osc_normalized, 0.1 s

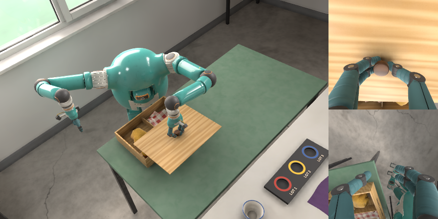R 358 -389 191, 0 0 -100, -94 -34 0, 54, tips 0 -36 145, 12 35 146, -12 35 146. L 552 122 137, 1 0 -100, 49 -87 1, 13, tips 0 15 143, 12 -13 145, -12 -17 145. Base. Camera 1526 -9 1368, -69 6 -72, 23 97 -13

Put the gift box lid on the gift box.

[0.000, 0.000, 0.000, 0.000, 0.000, 0.000, 0.14, 0.000, 0.000, 0.000, 0.000, 0.000, 0.000, 0.000, 0.000, 0.000, -0.103, -0.070, 0.001, 0.003, 0.006, -0.013, 1.00, 0.000, 0.000, 0.000, 0.000, 0.000, 0.000, 0.000, 0.000, 0.000, 0.000, 0.000, 0.000]
